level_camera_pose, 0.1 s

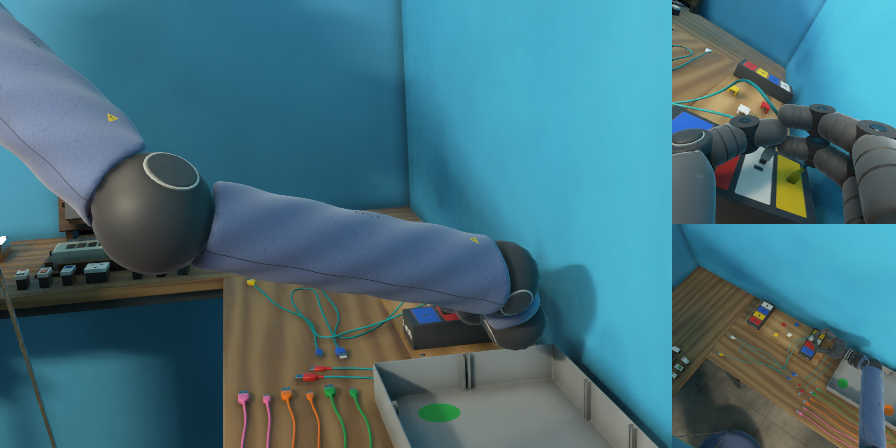R 186 431 1348, -6 8 99, 88 -47 9, 0, tips 0 -9 159, 15 4 160, -15 4 160. Base. Camera 537, -2 24 97, 100 6 0
R546608587494508599588453509000t500500500i500500500m500500500 B500500500

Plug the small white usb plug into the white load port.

R547608587494508599588453509000t500508495i500494496m500493496
